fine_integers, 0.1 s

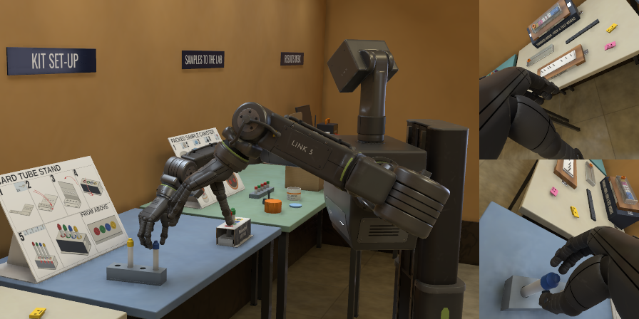R 557 -169 108, 0 -1 -100, 75 66 0, 32, tips 12 17 105, 20 62 106, 5 62 105, -8 34 55, -18 32 50. L 461 338 302, -1 0 -100, -99 15 1, 81, tips 12 10 103, 18 -89 104, 3 -90 105, -10 -90 102, -24 -88 86. Base. Camera 513 1496 605, -10 -98 -16, -99 10 2
55715,-16923,10838,12955,28605,-78,3198,1204,1723,10462,2022,6210,10559,535,6152,10540,-800,3396,5512,-1754,3248,5030,46095,33799,30189,20399,-23792,-198,8060,1231,1037,10327,1776,-8904,10425,332,-8971,10528,-1047,-9000,10236,-2352,-8800,8565,0,0,0

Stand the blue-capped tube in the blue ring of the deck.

55727,-16918,9089,12964,28598,-64,3246,1212,1731,10463,2002,6240,10491,533,6168,10545,-806,3386,5500,-1734,3246,5042,46068,33791,30187,20397,-23789,-195,8060,1235,1040,10349,1790,-8847,10483,337,-8988,10525,-1039,-8948,10238,-2345,-8837,8575,-3,-1,0
